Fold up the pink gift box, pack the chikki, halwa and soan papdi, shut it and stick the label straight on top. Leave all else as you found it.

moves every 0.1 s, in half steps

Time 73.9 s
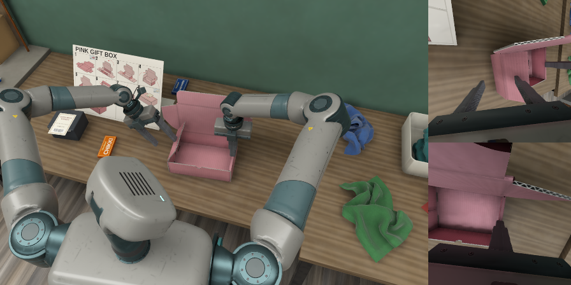C552 R509778455500600500598500480000e566672405 L445775468549587490585450483085e349682428

L572534484501502506500
L555540489503502512488
L535546491504500522500
L518550496505500533491
L506550499508500541500
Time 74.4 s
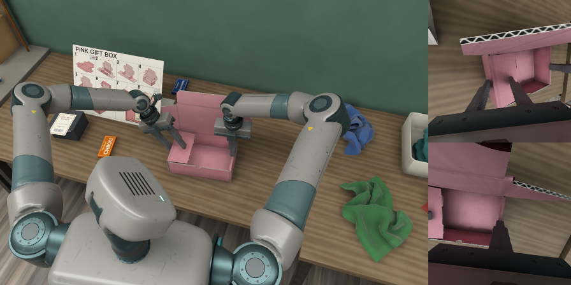C552 R509778455500600500598500480000e566672405 L455782465541591492589458482054e362681434

L498552500508500545492e602482527
L492548501510500547500e592496522
L490548501508500545493e585516520
L486540501508500545500e579526517
L486532503507500539491e567532514
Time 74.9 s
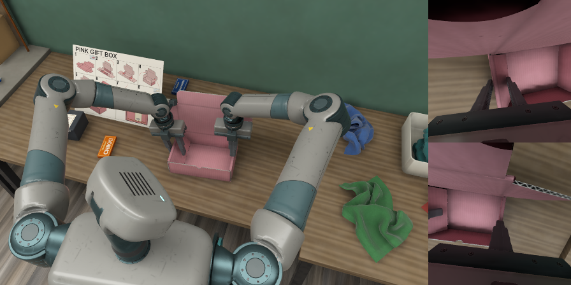C552 R509778455500600500598500480000e566672405 L454791466512599497597487480040e379679438

R502512498 L484516503505500529500e541522508
L484506503505500516490
L482498502501500508492
L482496502502500504490
L482494502
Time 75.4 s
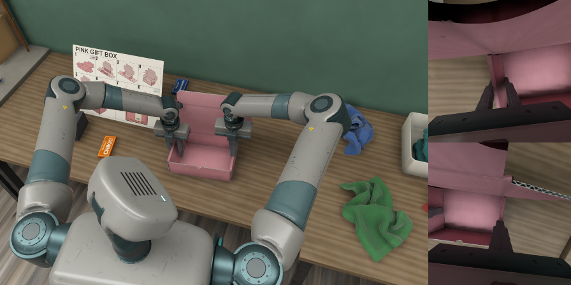C552 R509778455500600500598500480000e566672405 L452792466501600499598499480026e384681439

L484494503502500504490
L488496501502500504490
L490498501502500504490
L492498501
hold
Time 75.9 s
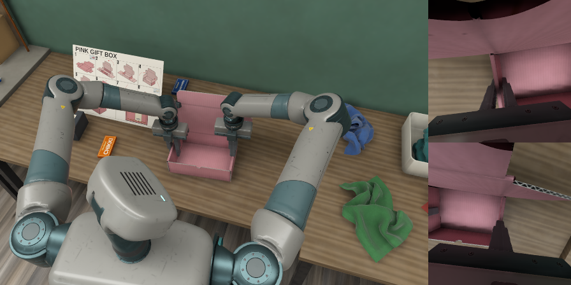C552 R509778455500600500598500481000e566672405 L451792466501600500598499480016e383681438

L494498501500500502492
hold
hold
hold
hold
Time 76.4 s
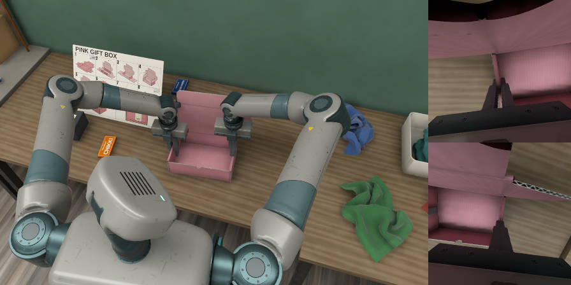C552 R509778455500600500598500480000e566672405 L450792467500600500598500480009e383681438

L500510500500498500500
L500522502
L500532502
L500536502500498500500
L500538500
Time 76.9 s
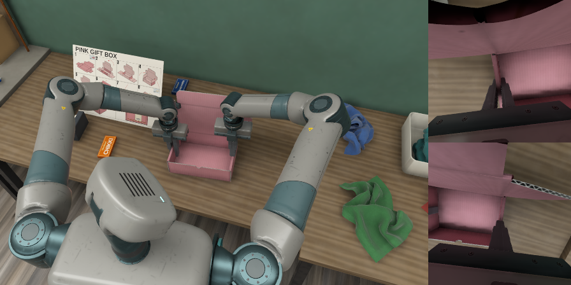C552 R509778455500600500598500480000e566673405 L450793467500600500598500481010e383682439

L500532498
L498526498
L498520496498498500514
L498510496
L500494496
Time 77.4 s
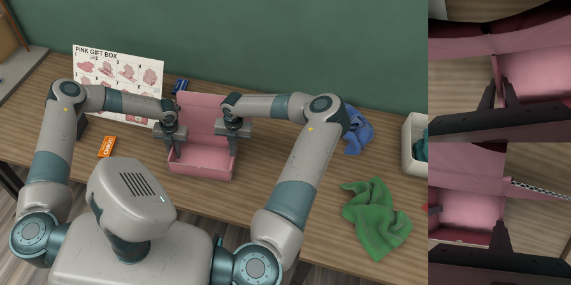C552 R509778455500600500598500480000e566673405 L450796467500600500598500481023e383684439

L502456498500498500500e498470498
L504414496e494444495
L502380498e485424491
L502372498e483426488
L500402498e487442489
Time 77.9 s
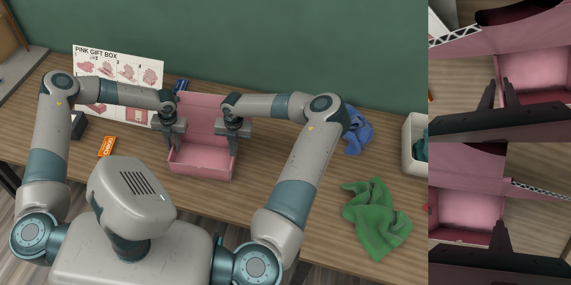C552 R509778455500600500598500480000e566672405 L450782467500600500598500482024e381674437

L500440498e495468493
L500474498
L500490498
hold
L500498500500500500476
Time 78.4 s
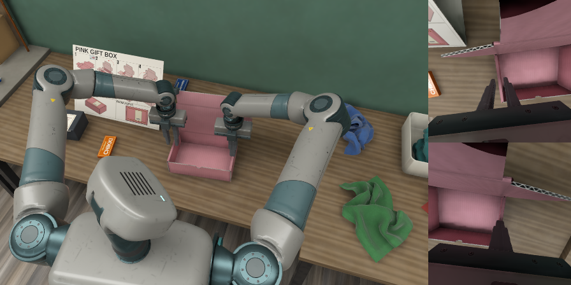C552 R509778455500600500598500480000e566672405 L450775467500600500598500482024e380670437

hold
hold
hold
L500502498
L500512498
L500526498
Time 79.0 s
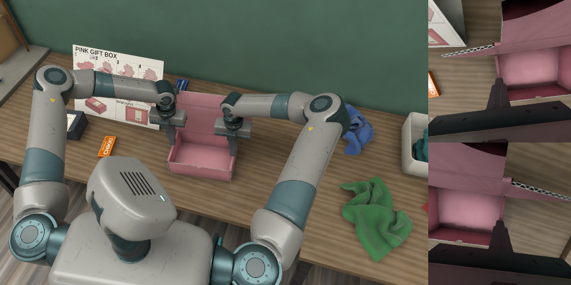C552 R509778455500600500598500480000e566672405 L450775467500600500598500482000e380670437

L500538498
L500542498
L500532500
hold
L498520500
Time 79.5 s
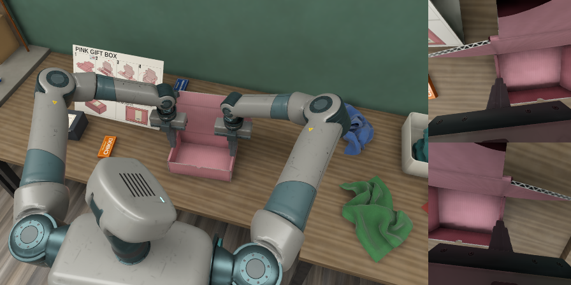C552 R509778455500600500598500480000e566673405 L451778467500600500598500482000e381673437

L498514500
L498512500
hold
hold
R524480496500504498540 L488480501500500500540
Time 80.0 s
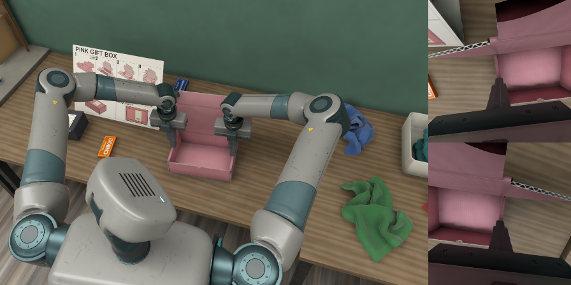C552 R509778455500600500598500480000e566673405 L451778467500600500598500482000e381673437

R549452494502512498540 L476454504500500500540e475468490
R589442494504522496540 L447450507500500500540
R616446488509528495540e571462446 L421454509502498500540
R636464486509534493540e576472441 L397478507500498500537
R643478491509536493515e582496437 L386496514500498500500
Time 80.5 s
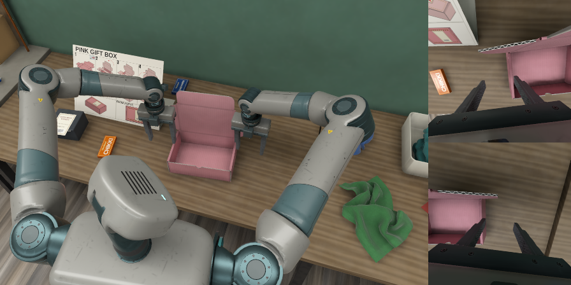C552 R527770453503600504594499465084e577666397 L438772469500600500598500482082e371668434

R646490505509538493500e580522441 L384506516500498500500
R647502519509538493500e569530448 L384510518500496500500
R646512531509538493500e552532460 L386512518
R643518541509538493500e534528475 L384516516e420530471
R640522547509536493500e524530484 L384520516500498500500e420544471
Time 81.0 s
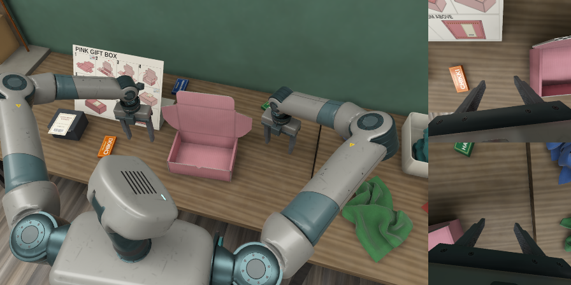C552 R555771458508599508582497443084e590670386 L416774473500600500599500484082e354670429

R640524551511536493500 L384524516
R640524553511536493500e517548493 L384528518500496502500
R640526551511538493500e512556499 L386528518
R640526551511538493500 L388528516
R640526551511538491500 L386526516500498500500
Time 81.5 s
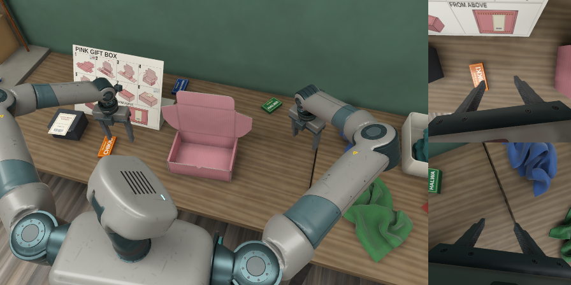C552 R582776468515598510565498424084e594678384 L395779477500600500599500486082e340676423

R640524551511538491500 L386526518500498500500
R632522548509536491500 L392524516500496500500e458522472
R597516535507526495500 L421518511
R557510519 L453510506
hold
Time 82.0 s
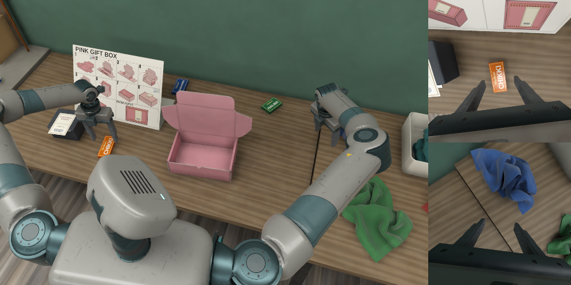C552 R602780475520597511550499414084e592685387 L378783480500600499599500487082e332680418

hold
R502498498502500498500
hold
hold
hold
hold
